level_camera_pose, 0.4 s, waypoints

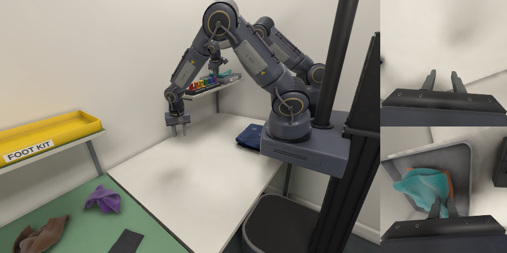R 173 187 1308, 8 86 51, -70 41 -59, 16. L -88 371 760, -4 97 26, -99 0 -15, 38. Base. Camera 563, -4 41 91, 100 9 0
R543547577508586551430541441016 L478593440496597526401500485038 B500500500

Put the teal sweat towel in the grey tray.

R542546576496591541430526434043
